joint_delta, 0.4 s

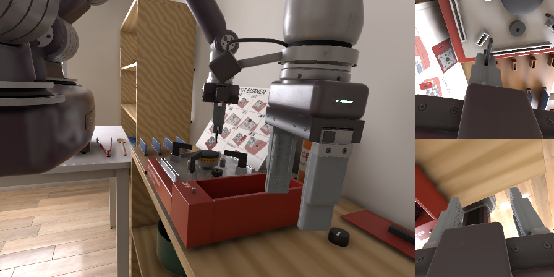R joints 23 2 44 103 0 31 -8, 350 -313 149, 0 0 -100, -26 -97 0, 69. L joints -12 34 11 99 0 37 -97, 464 102 144, 0 0 -100, -95 32 0, 3. Torso joints 721. Base. Camera 158 -492 262, 41 88 -22, 91 -41 7

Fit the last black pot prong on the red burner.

L484514506487497492271497 B500500500
